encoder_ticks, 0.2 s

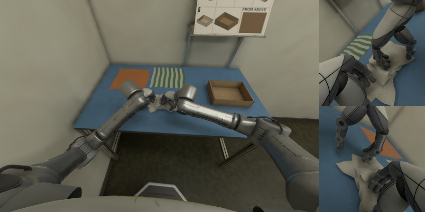R joints 47 33 -64 104 33 -57 36, 631 -2 818, 4 4 -100, 73 68 6, 47, tips 13 19 134, 25 82 135, 6 82 136, -11 83 131. L joints 26 22 -32 115 20 -85 25, 611 111 851, 2 -1 -100, -91 40 -2, 49, tips 13 -19 134, 24 -83 135, 6 -83 136, -12 -84 132. Torso joints 721. Base. Head 5 50. Camera 131 7 1415, 64 6 -77, 9 -100 0
2582,2426,1317,3228,2428,1405,2460,47,13,19,134,25,82,135,6,82,136,-11,83,131,2342,2300,1682,3353,2279,1082,2331,49,13,-19,134,24,-83,135,6,-83,136,-12,-84,132,721,0,0,2048,2104,2616

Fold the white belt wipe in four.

2579,2425,1316,3224,2425,1409,2459,48,13,18,134,25,82,135,6,82,136,-11,83,131,2343,2300,1683,3350,2280,1083,2330,49,13,-18,134,24,-83,135,6,-83,135,-12,-85,132,721,0,0,2048,2104,2616
